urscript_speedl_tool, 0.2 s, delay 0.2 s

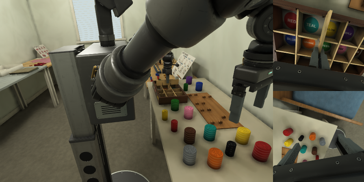R 276 228 349, 0 100 0, -86 0 -52, 110. L 231 472 1219, 0 100 0, 1 0 -100, 4. Base. Camera 571, -3 41 91, 100 7 0

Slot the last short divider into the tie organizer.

speedl(in_tool([0.000, 0.000, 0.000, 0.00, 0.00, 0.00]), a=5) # right
rq_move(0) # right
speedl(in_tool([0.000, 0.000, 0.000, 0.00, 0.00, 0.00]), a=5) # left
rq_move(255) # left
set_base([0.000, 0.000, 0.00])
